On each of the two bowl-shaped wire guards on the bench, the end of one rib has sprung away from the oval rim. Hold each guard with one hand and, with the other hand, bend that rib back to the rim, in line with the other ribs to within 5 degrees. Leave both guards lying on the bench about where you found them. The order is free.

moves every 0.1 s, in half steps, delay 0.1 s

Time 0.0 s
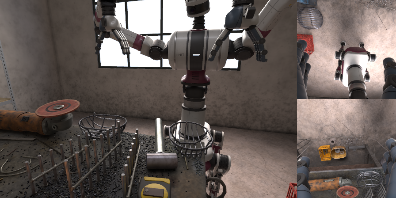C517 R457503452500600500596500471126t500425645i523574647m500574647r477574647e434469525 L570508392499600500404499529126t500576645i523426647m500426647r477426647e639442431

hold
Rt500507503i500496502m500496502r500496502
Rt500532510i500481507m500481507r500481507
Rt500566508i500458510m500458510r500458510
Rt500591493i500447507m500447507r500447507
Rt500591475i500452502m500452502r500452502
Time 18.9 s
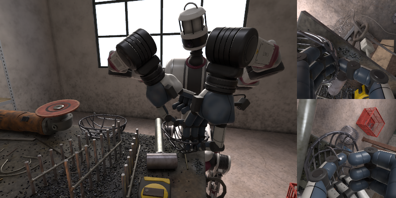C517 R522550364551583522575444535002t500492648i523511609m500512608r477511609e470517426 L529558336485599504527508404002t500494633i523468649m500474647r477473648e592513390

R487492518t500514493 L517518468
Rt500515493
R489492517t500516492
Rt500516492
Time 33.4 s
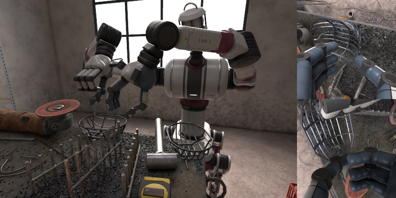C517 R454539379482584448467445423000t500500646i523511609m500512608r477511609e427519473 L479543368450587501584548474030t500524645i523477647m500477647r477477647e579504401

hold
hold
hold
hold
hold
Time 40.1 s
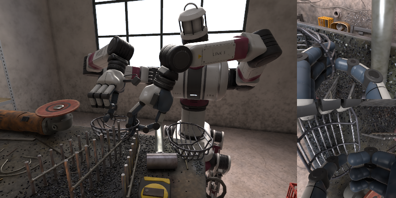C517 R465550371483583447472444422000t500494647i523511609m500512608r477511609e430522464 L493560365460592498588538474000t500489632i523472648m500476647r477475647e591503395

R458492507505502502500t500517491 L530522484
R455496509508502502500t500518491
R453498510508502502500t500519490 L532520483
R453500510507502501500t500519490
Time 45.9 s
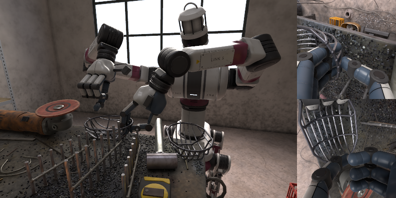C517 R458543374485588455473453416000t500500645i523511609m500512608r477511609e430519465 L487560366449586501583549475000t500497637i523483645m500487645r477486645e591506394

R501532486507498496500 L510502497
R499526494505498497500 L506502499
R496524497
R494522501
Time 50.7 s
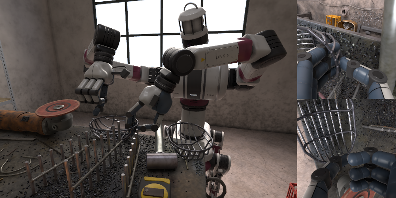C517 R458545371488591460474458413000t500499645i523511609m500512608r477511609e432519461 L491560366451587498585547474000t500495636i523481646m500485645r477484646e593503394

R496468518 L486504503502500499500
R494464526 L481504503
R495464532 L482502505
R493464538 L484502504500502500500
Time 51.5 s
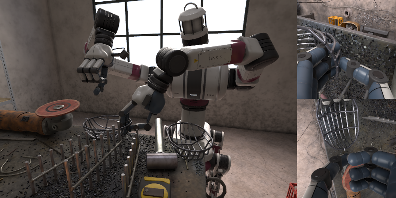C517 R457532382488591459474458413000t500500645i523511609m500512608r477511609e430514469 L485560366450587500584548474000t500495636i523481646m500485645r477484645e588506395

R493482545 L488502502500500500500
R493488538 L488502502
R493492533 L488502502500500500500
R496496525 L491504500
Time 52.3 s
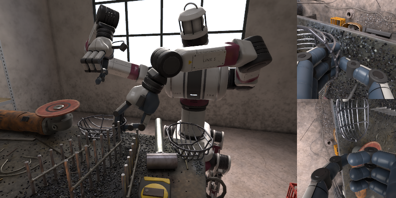C517 R455526396488591460474458413000t500500645i523511609m500512608r477511609e427514479 L481560367449586501583550475000t500495636i523481646m500485645r477484645e585507396

hold
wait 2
R499498498
Le501508497
hold
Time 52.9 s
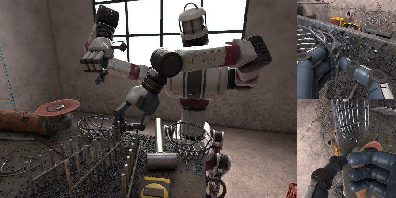C517 R455526396488591460474458413000t500500645i523511609m500512608r477511609e427514479 L481560368449586501583550475000t500495636i523481646m500485645r477484645e585507396

R500500500
hold
Lt500503503i500494500m500506502r500495500
Lt500517506i500491500m500506501r500492500
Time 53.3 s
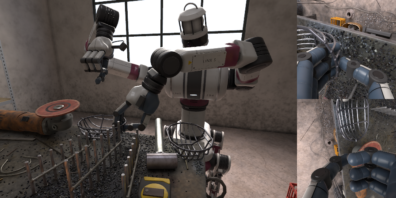C517 R455526397488591460474458413000t500500645i523511609m500512608r477511609e427514479 L481560368449586501583550475000t500495636i523481646m500485645r477484645e585508395

Lt500517506m500506501r500493499
Lt500517505i500491499m500507500r500494498
Lt500517503i500490500m500507500r500491500
Lt500516502i500491500m500505499r500489501
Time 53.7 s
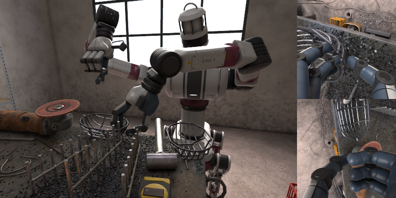C517 R454526396488591460474458413000t500500645i523511609m500512608r477511609e427514479 L481560368450586501584549475003t500510642i523472646m500489647r477477645e584508395

Lt500511501i500495500m500503497r500490501
Lm500496499
Lt500502500m500494499
Lm500493499
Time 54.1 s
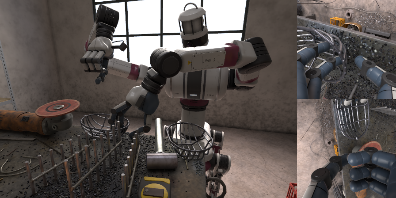C517 R455526396488591460474458413000t500500645i523511609m500512608r477511609e427514479 L481560368450586501584549475014t500524644i523464645m500492646r477466645e584508395

Lm500493500
Lm500496501
Li500500501m500501501r500499501
Lt500500501i500503501m500493500r500503501
Li500511501m500493500r500511501
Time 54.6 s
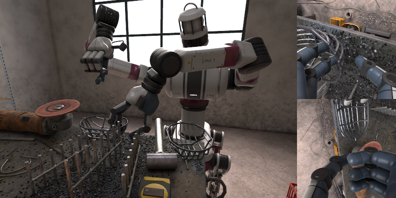C517 R455526396488591460474458413000t500500645i523511609m500512608r477511609e427514479 L481560368450586501584549475023t500524644i523464645m500484646r477465645e584508395

Li500511501
Lt500499500i500499500m500498500r500499500
L500498500t500492498i500500499m500503499r500499499
L500492500t500499500i500501500m500499500r500501500
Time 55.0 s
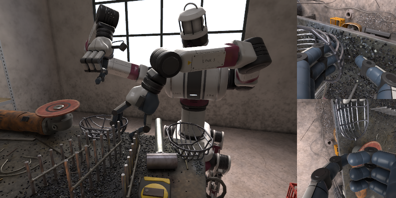C517 R455526396488591460474458413000t500500645i523511609m500512608r477511609e427514479 L481560368450586501584549475029t500524645i523473647m500478646r477473646e584508395

L500486500t500496499i500506500m500502500r500506500
L500484500t500493497i500508499m500504499r500508499
L500484500t500504501i500502500m500498500r500502500
L503476501i500501501r500501501
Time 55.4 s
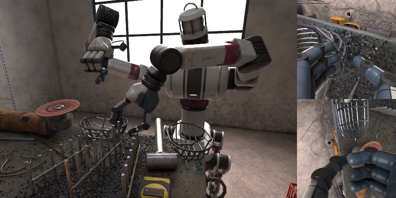C517 R455526396488591460474458413000t500500645i523511609m500512608r477511609e427514479 L481558367450586501584549475022t500519643i523476646m500480646r477476646e584507396

L504466503i500500501r500500501
L506454503t500503501
L509444504
L516432507
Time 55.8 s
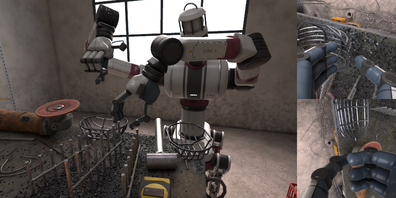C517 R455526396488591460474458413000t500500645i523511609m500512608r477511609e427514479 L482551368450586501584549475029t500524645i523477647m500477646r477477647e585504397

L522424515
L534424525
L543430533
L553444542e566464500
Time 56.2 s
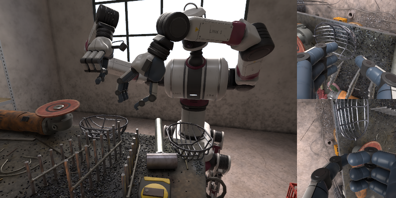C517 R454526396488591460474458413000t500500645i523511609m500512608r477511609e427514479 L487535371450586501584549475030t500524645i523477647m500477646r477477647e589496400

L557460546e574486484
L554478541e564500479
L542490531e553504484
Re496504497 L524498519e528506489
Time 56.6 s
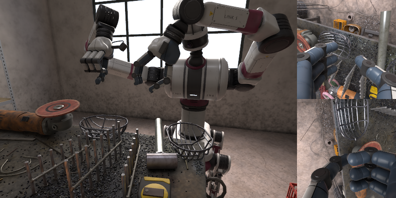C517 R455526396488591460474458413000t500500645i523511609m500512608r477511609e427514479 L498526380449586501583549475030t500524645i523477647m500477646r477477647e603491398

hold
hold
hold
R501498502
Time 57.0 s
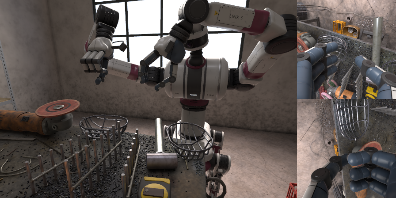C517 R454526396488591460474458413000t500500645i523511609m500512608r477511609e427515478 L501526382450586501584549475030t500524645i523477647m500477646r477477647e607492397

hold
L499502498500500500500
L500502500
hold
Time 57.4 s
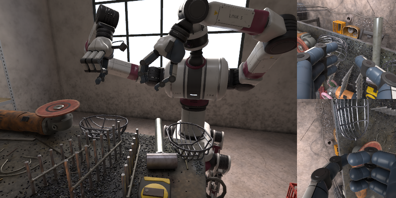C517 R455526396488591460474458413000t500500645i523511609m500512608r477511609e427514478 L501526382450586501584549475030t500524645i523477647m500477646r477477647e607492397

hold
hold
hold
hold
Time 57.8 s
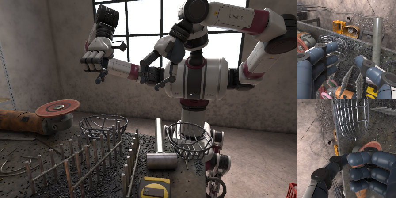C517 R455526396488591460474458413000t500500645i523511609m500512608r477511609e427514478 L501526382450586501584549475030t500524645i523477647m500477646r477477647e607492397

hold
hold
hold
hold
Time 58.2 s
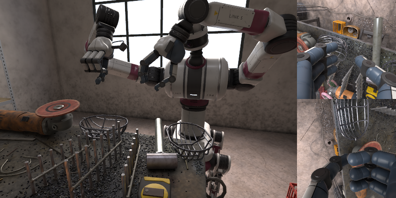C517 R455526396488591460474458413000t500500645i523511609m500512608r477511609e427514478 L501526382450586501584549475030t500524645i523477647m500477646r477477647e607492397

hold
hold
hold
hold
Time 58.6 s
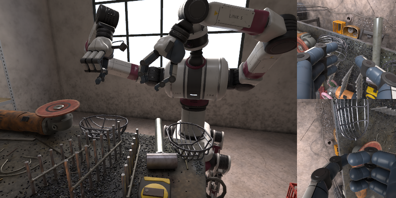C517 R455526396488591460474458413000t500500645i523511609m500512608r477511609e427514478 L501526382450586501584549475030t500524645i523477647m500477646r477477647e607492397

done
